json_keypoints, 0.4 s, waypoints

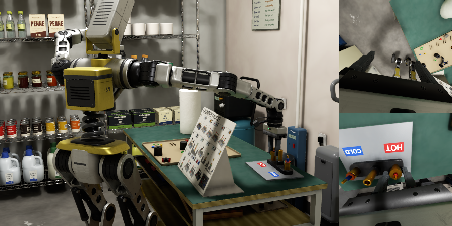R 374 -652 65, 0 -1 -100, 71 71 0, 38. L 511 264 410, 0 0 -100, 2 -100 0, 110. Base. Camera -1357 -988 581, 88 43 -19, 44 -90 -2
{"right": {"points": [373.5, -650.8, 185.2, 353.4, -672.2, 65.2, 394.6, -630.9, 65.1]}, "left": {"points": [511.2, 263.9, 529.6, 512.8, 198.9, 409.7, 509.7, 328.8, 409.6]}, "base": [0.0, 0.0, 0.000]}

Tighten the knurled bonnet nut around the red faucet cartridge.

{"right": {"points": [373.4, -650.5, 184.8, 366.8, -658.2, 64.8, 381.0, -644.2, 64.8]}, "left": {"points": [511.2, 263.4, 529.8, 512.8, 198.4, 409.9, 509.7, 328.3, 409.8]}}
